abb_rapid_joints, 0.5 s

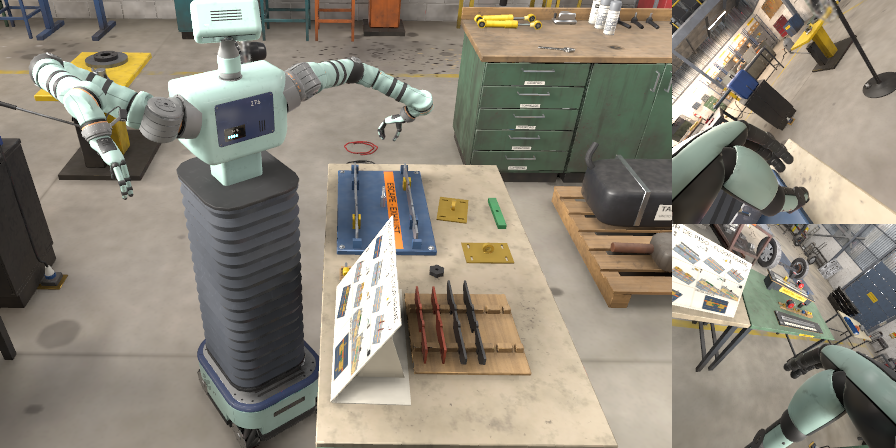R joints 72 146 -63 133 135 -62 26, 252 -426 437, 0 0 -100, 100 0 0, 81, tips 13 -10 103, 18 89 104, 3 90 105. L joints -48 72 23 69 140 -141 -133, -60 668 124, -10 -7 -99, 78 61 -12, 28, tips 13 -19 104, 17 -60 105, 3 -60 105. Torso joints 399. Base. Camera 1517 -713 1151, -67 48 -57, 58 81 0
T_ROB_R: MoveAbsJ [72.5,145.7,-63.1,133.1,134.7,-61.6,26.2], vmax, fine, tool0;
T_ROB_R: g_MoveTo 80.6;
T_ROB_R: Set_thumb [12.7,-10.4,103.3];
T_ROB_R: Set_index [17.8,89.1,104.3];
T_ROB_R: Set_middle [3.4,89.7,105.3];
T_ROB_L: MoveAbsJ [-48.5,71.6,23.1,68.6,139.6,-140.7,-133.3], vmax, fine, tool0;
T_ROB_L: g_MoveTo 28.3;
T_ROB_L: Set_thumb [12.7,-19.1,104.3];
T_ROB_L: Set_index [17.5,-59.8,105.2];
T_ROB_L: Set_middle [3.4,-60.2,105.2];
Set_torso [398.8];
Set_base [0.0,0.0,0.0];

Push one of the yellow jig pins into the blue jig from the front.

T_ROB_R: MoveAbsJ [72.9,146.6,-63.1,133.7,135.2,-61.7,26.0], vmax, fine, tool0;
T_ROB_R: Set_thumb [12.7,-10.2,103.3];
T_ROB_R: Set_index [17.8,89.0,104.3];
T_ROB_R: Set_middle [3.4,89.6,105.3];
T_ROB_L: MoveAbsJ [-48.5,71.1,23.4,68.2,139.0,-140.8,-134.0], vmax, fine, tool0;
T_ROB_L: g_MoveTo 28.6;
T_ROB_L: Set_thumb [12.9,-19.2,104.4];
T_ROB_L: Set_index [17.5,-59.7,105.2];
T_ROB_L: Set_middle [3.0,-60.5,105.2];
Set_base [0.8,-0.4,0.0];
